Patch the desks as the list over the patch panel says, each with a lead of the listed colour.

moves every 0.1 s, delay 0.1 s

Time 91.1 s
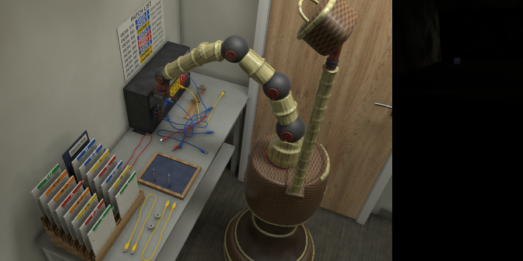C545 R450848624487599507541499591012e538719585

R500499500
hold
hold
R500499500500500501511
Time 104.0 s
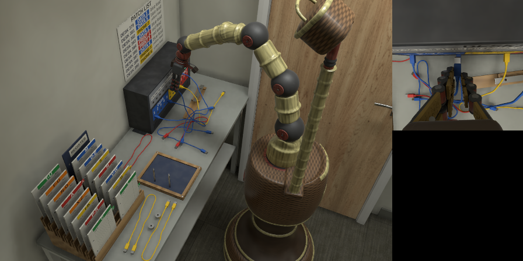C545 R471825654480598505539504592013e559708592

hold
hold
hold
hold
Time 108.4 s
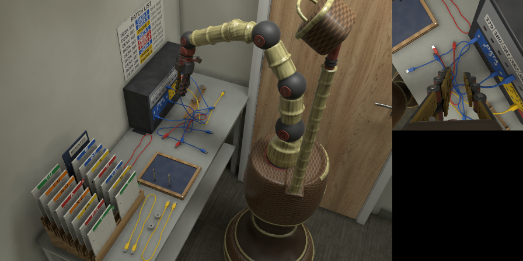C545 R478812628483597484434501575024e568702582

R507507467499460501500
R506518473499467500500
R504531480500476500500
R503540486499483500500
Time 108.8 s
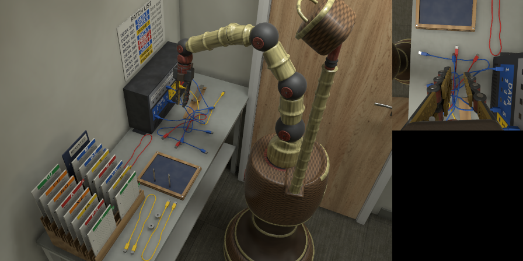C545 R480818615493597477404500529024e565702581

R503542491499489501500
R503536494500493501500
R502523496500496500500
R502512497500498500500
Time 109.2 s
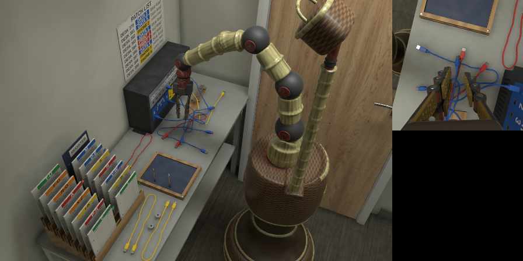C545 R481834612496597475401500514024e558707583

hold
hold
hold
hold
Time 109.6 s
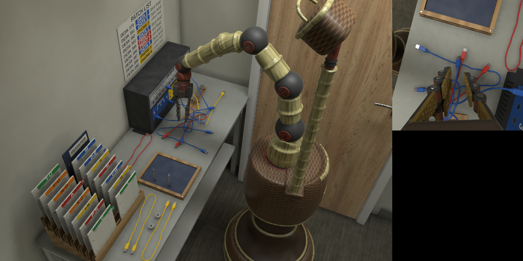C545 R481837611497597475401500512024e557709584

R502504498503501504500
R505512495507502509500
R510523490512504515500
R511530487517504520500
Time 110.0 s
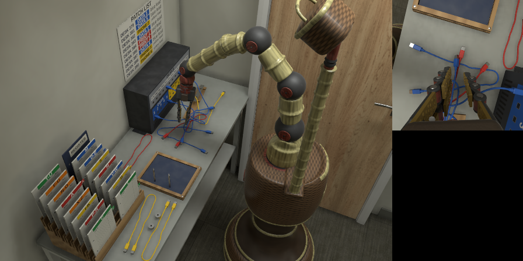C545 R482842610487598482401490514024e560707582

R510529488516503518500
R508523491513502515500e509503489
R505522494511501513500
R504523497509501509500
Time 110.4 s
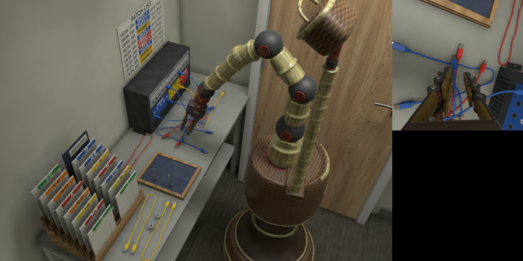C545 R486854605463593503408463513024e569706574

R501523499506500507500
R497518500503500504500
R497511501
R497505501
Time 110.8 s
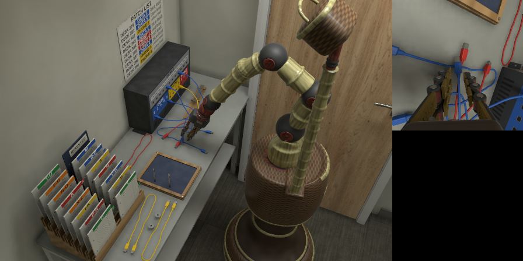C545 R485863605455589511412454510024e574718570

hold
hold
hold
R501500500
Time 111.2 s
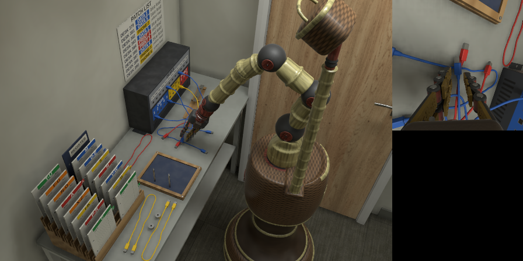C545 R485864605455589511412454510024e573719570

R499502501501500500500
R498503502
R497503503
R498503502501501500500
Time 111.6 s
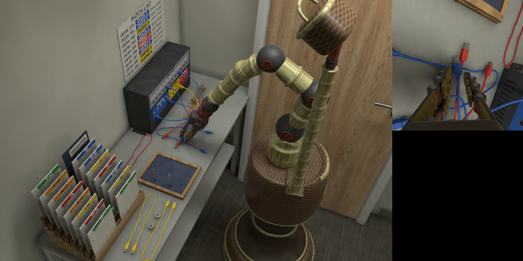C545 R484866605455589511412454510024e572720570

R500502501
R500501500
hold
hold
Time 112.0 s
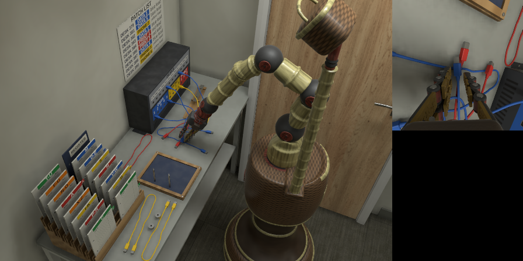C545 R483867606456589513412454510024e571721571

hold
R501498500500500500476
hold
hold
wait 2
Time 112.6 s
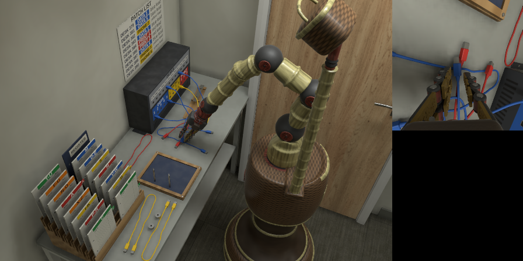C545 R483867606456589513412454510022e571721571

hold
hold
hold
hold
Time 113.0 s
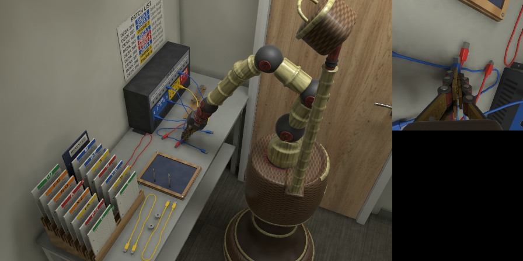C545 R483867606456589513412454510000e571721571

hold
hold
hold
hold
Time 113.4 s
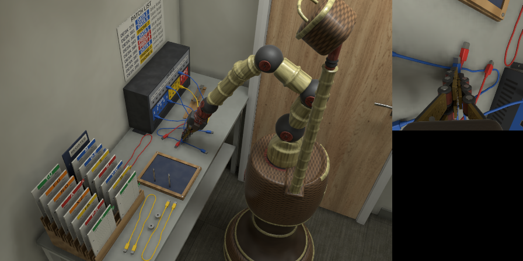C545 R483867606456589513412454510000e571721571

hold
R501499500500500501517
hold
R502499500500500500500
hold
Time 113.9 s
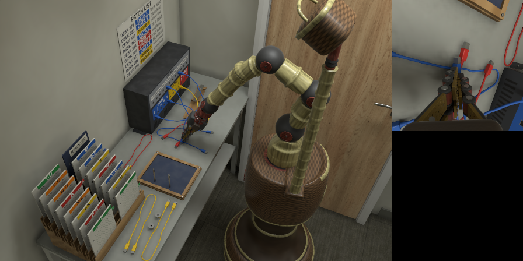C545 R483867606455588513412454510000e572722570

hold
hold
hold
hold
